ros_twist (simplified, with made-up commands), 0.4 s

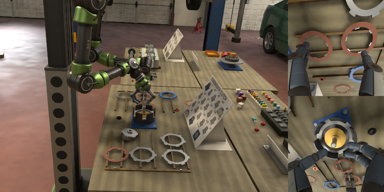R 349 -34 939, 7 -2 -100, -96 25 -7, 41, tips 0 -28 129, 12 33 131, -12 27 130. L 367 233 892, 0 0 -100, 16 99 0, 126, tips 0 76 145, 12 -74 147, -12 -74 146. Base. Camera 296 -1569 1650, 3 92 -40, 100 -1 5

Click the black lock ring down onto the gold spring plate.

right_twist: {linear: {x: -0.203, y: 0.051, z: -0.065}, angular: {x: 0.00, y: -0.02, z: 0.00}}
right_gripper: {position: 0.038}
right_thumb: {thumb_x: 0.000, thumb_y: 0.000, thumb_z: 0.000}
right_index: {index_x: 0.000, index_y: -0.008, index_z: 0.000}
right_middle: {middle_x: 0.000, middle_y: 0.000, middle_z: 0.000}
left_twist: {linear: {x: 0.001, y: 0.000, z: 0.000}, angular: {x: 0.00, y: 0.00, z: 0.00}}
left_gripper: {position: 0.126}
left_thumb: {thumb_x: 0.000, thumb_y: 0.000, thumb_z: 0.000}
left_index: {index_x: 0.000, index_y: 0.000, index_z: 0.000}
left_middle: {middle_x: 0.000, middle_y: 0.000, middle_z: 0.000}
cmd_vel: {linear: {x: 0.000, y: 0.000}, angular: {z: 0.000}}
